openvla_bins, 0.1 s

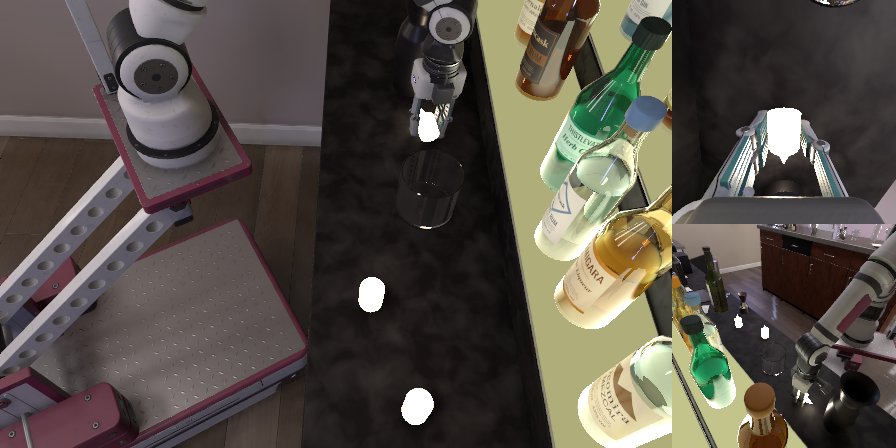R 177 -192 1035, -2 54 84, -99 11 -9, 37. Camera 777, 1 -55 -83

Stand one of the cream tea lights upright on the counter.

128 128 127 128 128 129 65
